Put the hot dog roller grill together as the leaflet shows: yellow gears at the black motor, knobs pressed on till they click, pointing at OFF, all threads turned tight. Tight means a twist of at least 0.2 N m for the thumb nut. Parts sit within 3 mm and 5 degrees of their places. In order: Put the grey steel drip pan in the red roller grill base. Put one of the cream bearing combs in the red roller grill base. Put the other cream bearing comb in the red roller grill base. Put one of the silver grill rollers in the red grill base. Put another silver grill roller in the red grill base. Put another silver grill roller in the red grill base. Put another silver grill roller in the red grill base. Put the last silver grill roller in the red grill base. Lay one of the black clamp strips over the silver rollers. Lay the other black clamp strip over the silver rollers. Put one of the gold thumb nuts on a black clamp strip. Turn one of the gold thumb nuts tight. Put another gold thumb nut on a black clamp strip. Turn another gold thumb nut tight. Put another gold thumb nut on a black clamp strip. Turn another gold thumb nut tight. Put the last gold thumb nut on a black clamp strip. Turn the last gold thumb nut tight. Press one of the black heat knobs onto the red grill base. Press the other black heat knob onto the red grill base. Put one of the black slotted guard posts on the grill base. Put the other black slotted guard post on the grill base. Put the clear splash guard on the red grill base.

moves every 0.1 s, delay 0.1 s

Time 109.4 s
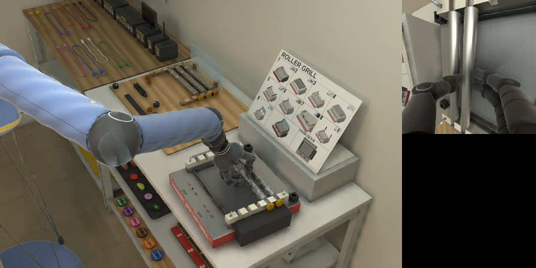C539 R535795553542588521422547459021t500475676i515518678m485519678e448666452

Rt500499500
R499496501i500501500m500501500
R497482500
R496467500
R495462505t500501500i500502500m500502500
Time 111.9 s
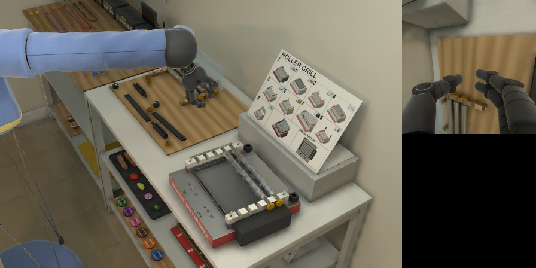C539 R502790671537591521422542454026t500475676i515524678m485524678e478664556

R482512560500498501500e491513559
R482512560
R482512559
R482513556500499500500
R484511553
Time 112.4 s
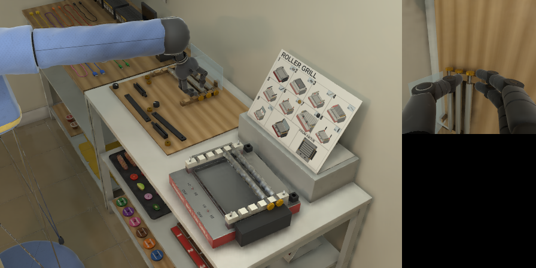C539 R493798704535591521422541452026t500475676i515524678m485524678e470672588

R487509541e483512541
R491506528
R495501513
R497499503
hold
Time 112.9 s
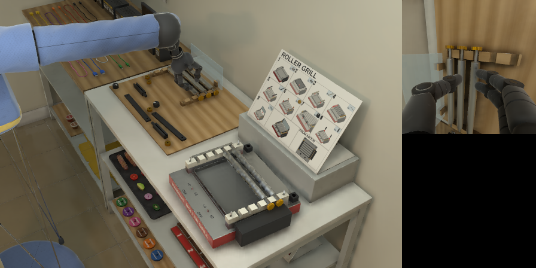C539 R489801717535591521423541452026t500475676i515524678m485524678e465675601

R499499500
hold
hold
hold
hold
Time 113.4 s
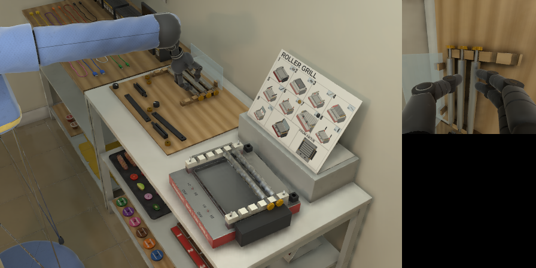C539 R489802717535591522423541451026t500475676i515524678m485524678e465676601

hold
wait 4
R490497513
R482496527
R474497538499499500500
R473500540
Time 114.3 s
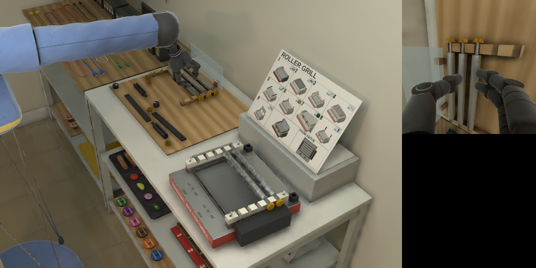C539 R485801724535591522423541451026t500475676i515524678m485524678e460677610

R476504534
R483509523
R492515512
R497520503
R498520500e493514506
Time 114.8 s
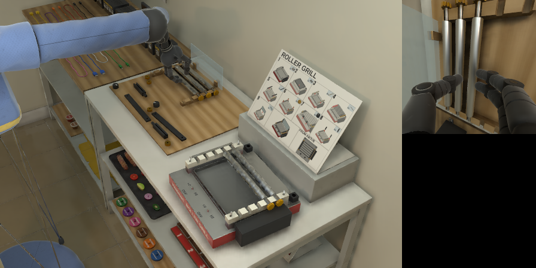C539 R476807738534592521423540451026t500475676i515524678m485524678e452683621

R498515500
R498508500
hold
Rt500500501i500501501m500501501
hold
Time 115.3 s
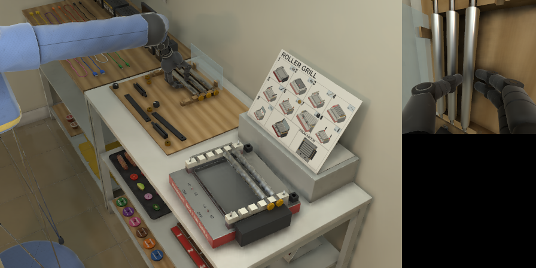C539 R476812738535591521423541451026t500475676i515523677m485523677e451685622

Rt500500501i500502501
hold
Rm500502501
Ri500503501
Rt500505500i500498501m500498501
Rt500506500i500496501m500496501
Rt500501499i500496500m500496500
Ri500499500m500495500
Rt500508498i500496499m500496499
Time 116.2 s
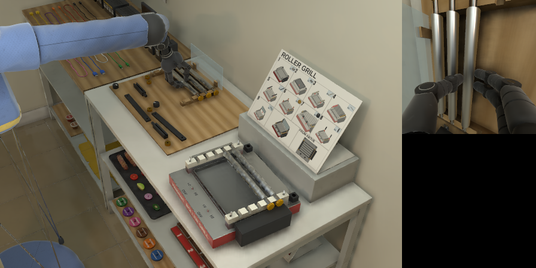C539 R476812738535591521423541451022t500476677i515520678m485520678e451685622

Rt500518494i500490496m500490496
Rt500527489i500483493m500484493
Rt500527487i500481492m500482492
R498496500t500527488
R498481500
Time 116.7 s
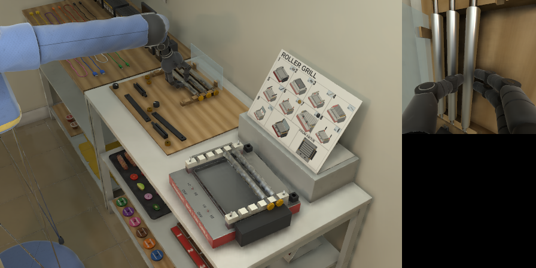C539 R476813738535591521423541451018t500479676i515519678m485519678e451685622

R498463499t500526489
R501447492m500481493
R503440484
R507444471500501500500e519466473
R510453459e522469463
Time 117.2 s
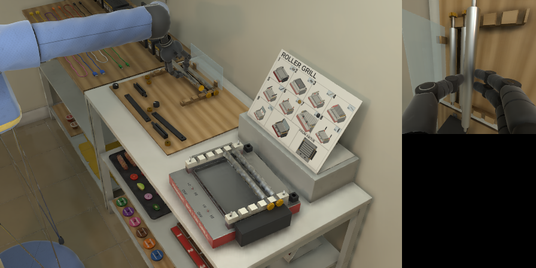C539 R477790733535591522423541451018t500479677i515520678m485520678e459669612

R513463450
R514472445499501500500
R515477443e521485449
R515483441500501499500e519486446
R515486440
